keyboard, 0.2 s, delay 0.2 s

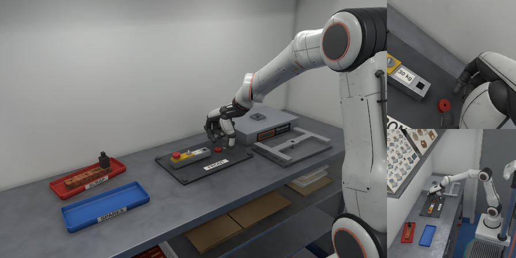R 84 496 969, -2 100 3, -57 -4 82, 21, tips 24 36 154, 24 96 157, 9 62 105, -14 57 94, -30 55 85. Base. Camera 531, -1 40 92, 100 3 0

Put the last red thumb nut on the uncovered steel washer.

> d1 f2 x1
